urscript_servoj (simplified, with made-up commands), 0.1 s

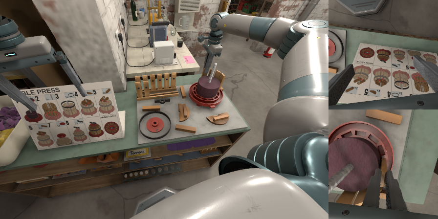R joints 105 62 -110 73 -81 86 -64, 636 -579 172, 0 0 -100, 96 -28 0, 11. L joints 112 35 -88 111 -68 97 -103, 520 143 334, 0 0 -100, 0 100 0, 128. Torso joints 669. Base. Camera 125 -36 610, 58 -28 -76, -44 -90 0
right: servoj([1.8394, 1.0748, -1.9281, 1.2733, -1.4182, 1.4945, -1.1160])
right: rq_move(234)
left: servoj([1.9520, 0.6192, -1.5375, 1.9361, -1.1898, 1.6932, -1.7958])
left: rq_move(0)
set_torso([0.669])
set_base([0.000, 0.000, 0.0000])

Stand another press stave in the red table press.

right: servoj([1.8275, 1.0743, -1.9275, 1.2673, -1.4157, 1.4850, -1.1204])
right: rq_move(255)
set_base([0.000, 0.000, -0.0003])
